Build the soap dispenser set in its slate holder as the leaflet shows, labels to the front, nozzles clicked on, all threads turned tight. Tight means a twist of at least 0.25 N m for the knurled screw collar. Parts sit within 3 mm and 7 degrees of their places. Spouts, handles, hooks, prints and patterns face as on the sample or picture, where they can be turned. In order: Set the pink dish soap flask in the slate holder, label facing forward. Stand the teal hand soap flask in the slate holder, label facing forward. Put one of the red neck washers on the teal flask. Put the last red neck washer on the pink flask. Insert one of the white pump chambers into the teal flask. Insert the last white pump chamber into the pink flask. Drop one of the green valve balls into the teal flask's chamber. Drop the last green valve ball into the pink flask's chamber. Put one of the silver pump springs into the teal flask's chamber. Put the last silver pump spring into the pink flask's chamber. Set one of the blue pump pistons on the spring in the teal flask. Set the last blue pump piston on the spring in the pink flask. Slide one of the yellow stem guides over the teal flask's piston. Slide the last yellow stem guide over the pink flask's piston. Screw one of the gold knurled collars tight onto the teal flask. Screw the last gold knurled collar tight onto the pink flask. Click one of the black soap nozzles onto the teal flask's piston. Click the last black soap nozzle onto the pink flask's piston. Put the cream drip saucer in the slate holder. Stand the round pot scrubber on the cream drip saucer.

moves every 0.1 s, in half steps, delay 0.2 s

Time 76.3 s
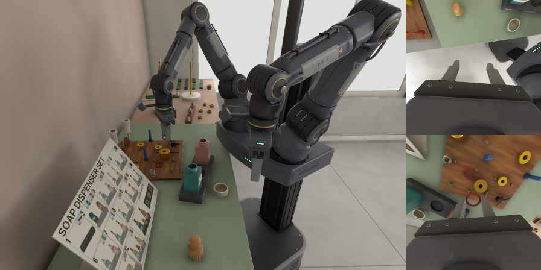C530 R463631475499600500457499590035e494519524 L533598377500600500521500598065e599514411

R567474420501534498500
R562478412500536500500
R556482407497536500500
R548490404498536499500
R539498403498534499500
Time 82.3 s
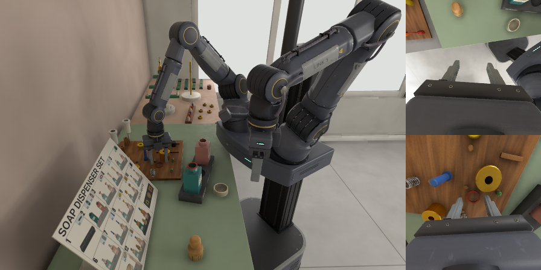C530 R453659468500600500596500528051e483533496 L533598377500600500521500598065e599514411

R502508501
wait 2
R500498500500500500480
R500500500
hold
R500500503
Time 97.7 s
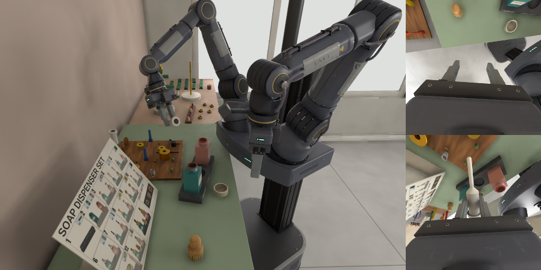C530 R471609462534588466571500570025e501516527 L533594378499600502520498598065e600514411

R552456441485514487500 L444432586551468511500
R553460442485514490500 L436444594551466514500
R554464440485514490500 L432454596551466519500
R554474438485514490500 L430472600548466522500
R548484439487514491500 L432492596545468522500
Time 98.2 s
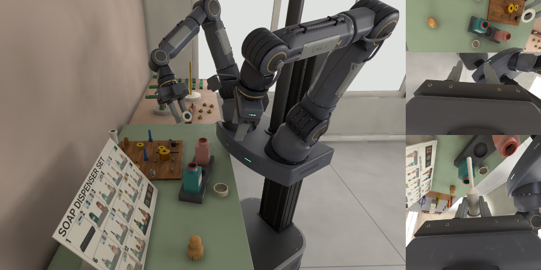C530 R484598447537579451579500561025e505514530 L520576396486591538497461592050e598514410

R539498452490508493500 L441518583533478516500
R527508468 L454536568517488510500
R514510483 L468540549
L480534535
L487528525500498500500
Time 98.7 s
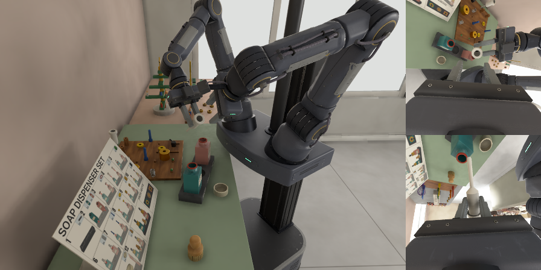C530 R495595433538571441585500553025e506514527 L504576418464572560486433573050e597514410

L491522520
L494514513
L498506506
hold
hold
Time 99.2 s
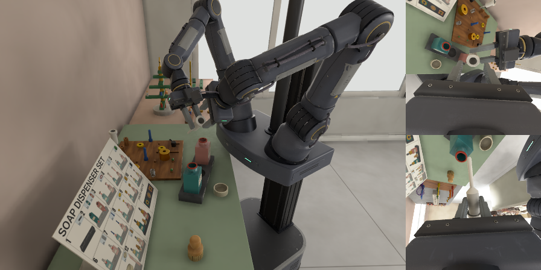C530 R495596432538571441584500554025e505514527 L500583424462571560485432572050e593514408

L497510510
L491522520502500501500
L488526524
L490520517
L495510511
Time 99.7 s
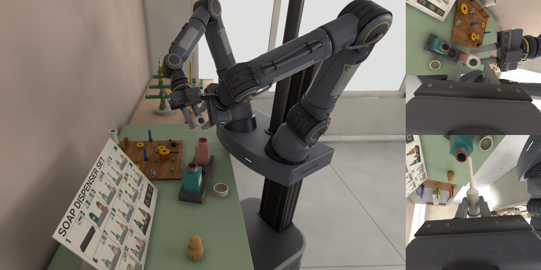C530 R495596432538571441584500554025e505514527 L499586426462571560485432572050e592515408

hold
hold
L502498501500500500478
hold
hold
hold
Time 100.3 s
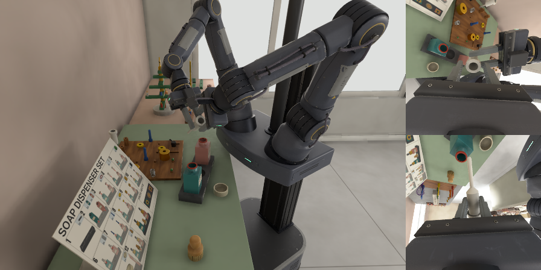C530 R495596432538571441584500554025e505514527 L498589429462570560486431571050e590515407

hold
hold
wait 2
R502498501499502502512
hold
R502498501500500500500
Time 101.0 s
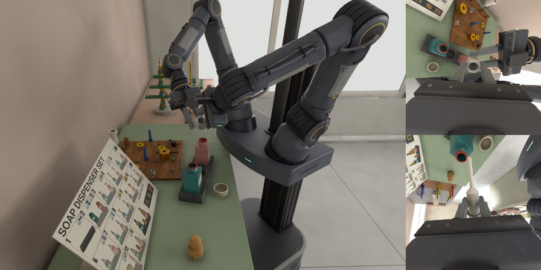C530 R495596432538571441584500554025e505514527 L497589429462570560486431571036e590515407

L502500501500498500500
hold
hold
R500494507
R493482517
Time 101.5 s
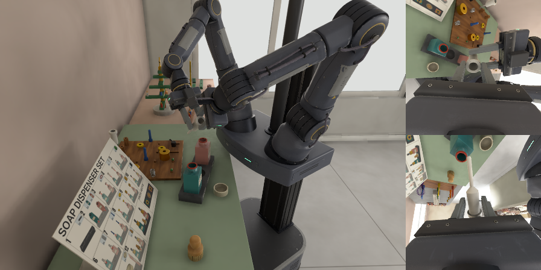C530 R495596432538571441585500553037e505514527 L498589429462570560485431571036e590515407

R485468528
R478454538
R477450540
R479456537
R487474522
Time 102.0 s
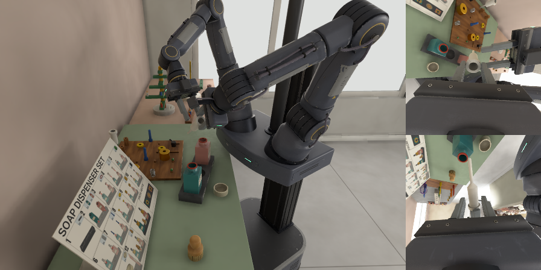C530 R492590437537571441585500553037e508514532 L498589429462570560485431571036e590515407

R495488511
hold
hold
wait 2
R495488511 L503490495498500499500
R487474522 L503486490495502497500
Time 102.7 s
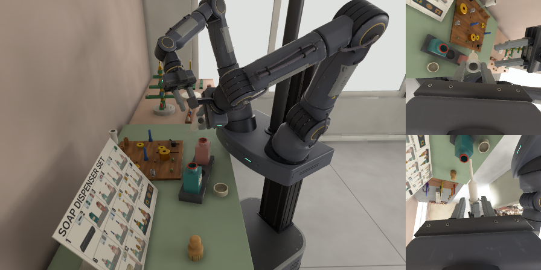C530 R489584442537571441585500553037e511513536 L497589429462570560485431571036e590515407

R477458540 L495496494480512491500
R469450554 L487514501466522483500
R459448569 L483522503456526479500
R455452574 L484522501453526479500
R456462572 L487520501452526481500
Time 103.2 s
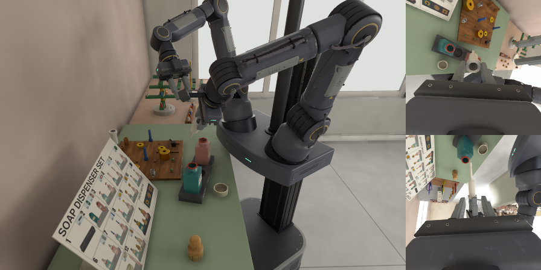C530 R485576449537571441585500553037e513513540 L496589427471580553487442581036e586515407

R461472566 L487520501451526483500
R471486548 L488522499452526485500
R482494532 L490522497455526488500
R493498517 L491526499464520492500
L493524500478512497500
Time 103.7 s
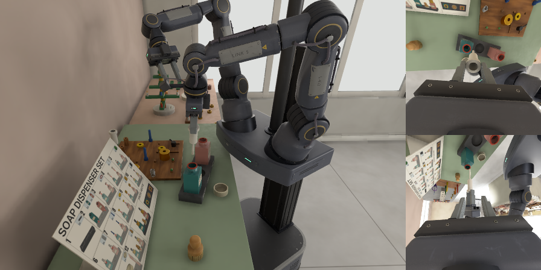C530 R473568467537571440585500553037e516514545 L492595427496599514505486599036e571516410

L497516500491504499500
hold
L503500500500500500500
hold
hold
hold
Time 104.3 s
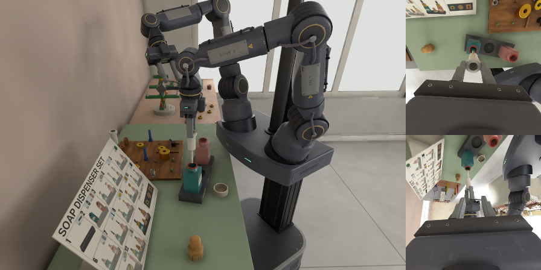C530 R473568469538571441585500553037e516514545 L490599427500600500512500599036e564517414

L504498501
hold
hold
L503498500
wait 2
L503516500
L501534498
L501550498
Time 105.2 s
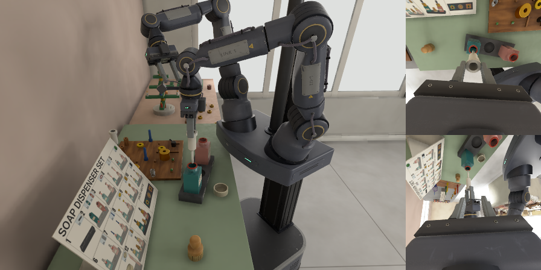C530 R473568468538571441585500553037e516514545 L491599427500600500512500599036e564516414

L503556500
L502558501
L502558501
L503560500
L503558500
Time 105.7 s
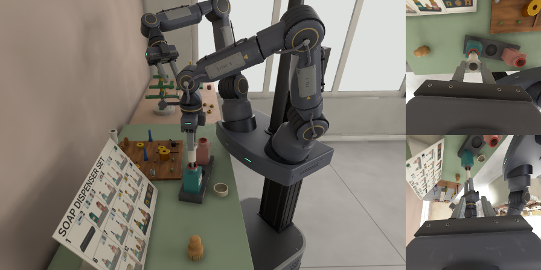C530 R473568468538571441585500553037e516514545 L490613427500600500512500599036e560518413

L502554501
L502552501
L503542500
L503526500500500500510
L503512500
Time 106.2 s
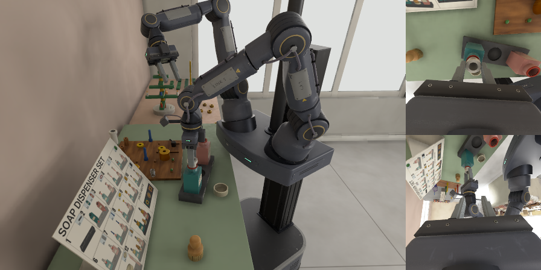C530 R473568468538571441585500553037e516514545 L490628427500600500512500599036e552522412

hold
hold
hold
hold
R491490516 L503480500
R479486534502498501515 L506458495
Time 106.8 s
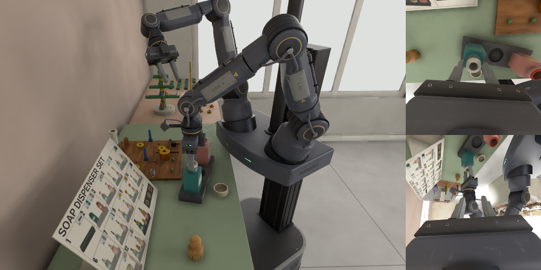C530 R473568468538571441585500553037e516514545 L490631427500600500512500599046e550523412

R458496559507490505500 L521434478
R444514573513480509500 L539428459
R429534580518472515500 L555428439
R424550573521468519500 L564440430
R419562563522464521500 L569450424
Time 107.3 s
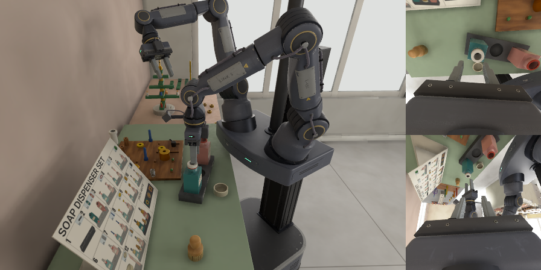C530 R464567479539575446581500559041e513514542 L494619422500600500512500599046e560519411

R414570552521464522500 L571456420
R411576540520464524500 L573460417
R409578531519464525500 L574462420
R408578519518462527500 L574466420
R408580509514464529500 L573470417
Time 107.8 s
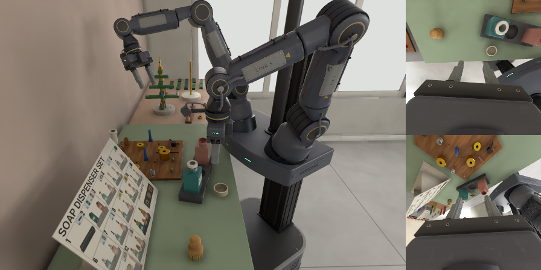C530 R443583495536589473559500580052e496519532 L511606402499600500512500599046e582515408

R409582497511464530500 L571474420
R409582490511464530500 L565478429
R411584481510462531500 L552486444
R415584474507464532500 L535494461
R426584470503470527500 L518500481
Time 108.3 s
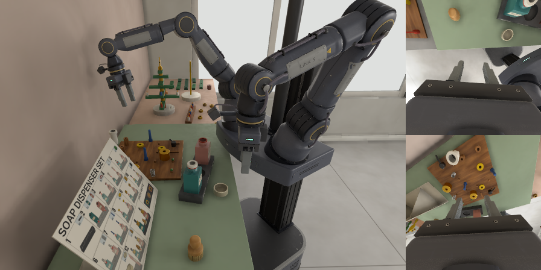C530 R419604497520598494531500595052e481529521 L529599382499600501512500599046e597514411

R438580471502478521500
R460568477501488513500
R482548487500494507500
R495524494
R501508498
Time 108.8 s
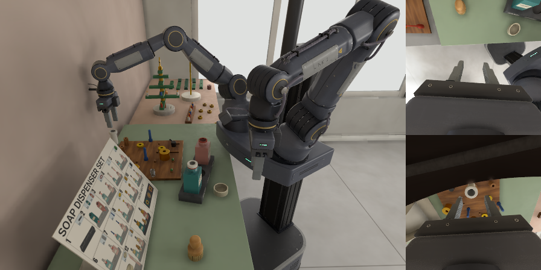C530 R401625490501600500508500600052e471539514 L533599377500600500512500599046e599514411

L502498501
hold
R500500500
R500510500
R502522501
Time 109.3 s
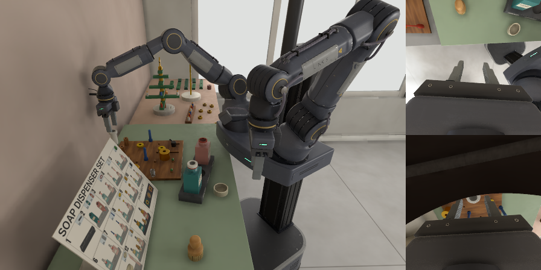C530 R401628490500600500507500600052e470541513 L533598377500600500512500599046e599514411

R502526501
R502522501
R502512501
hold
hold
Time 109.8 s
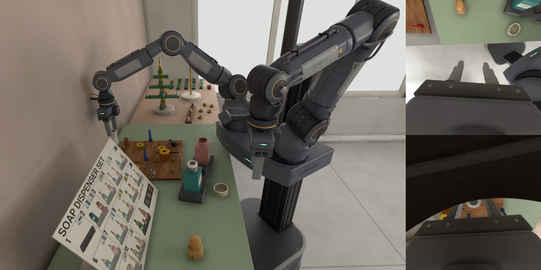C530 R400633490500600500507500600052e469543512 L533598377500600500512500599046e599514411

R502498501500500500477
hold
R502500501
hold
hold
hold
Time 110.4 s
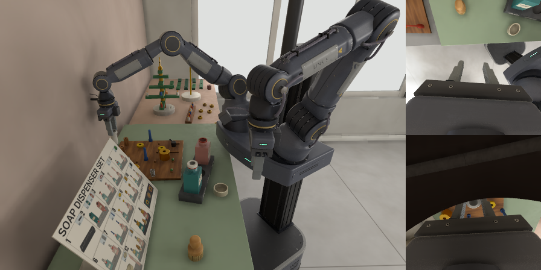C530 R400634490500600500507500600036e469543512 L533598377500600500512500599046e599514411

R503500500500500500492
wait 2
R502500501
hold
R502490501
R503470500
R511444491
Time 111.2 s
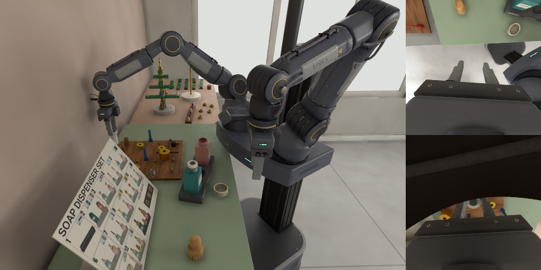C530 R401634490500600500507500600035e469543512 L533598377500600500512500599046e599514411

R527422480500502500500
R545414468
R560420459500502500500
R575430453500504500500
R585438452
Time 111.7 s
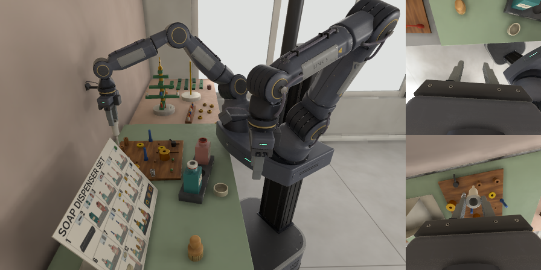C530 R407617485500600500508500600035e475536513 L533598377500600500512500599046e599514411

R591446454
R596452458498502499500
R603458462498504499500
R604462468500504500500
R604466473501504498500
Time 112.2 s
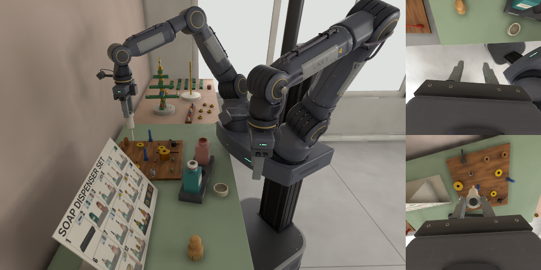C530 R429603472499600500511500599035e490522514 L533598377500600500512500599046e599514411

R607470477
R608474483
R613478489500502500500
R613480496500504500500
R611484502
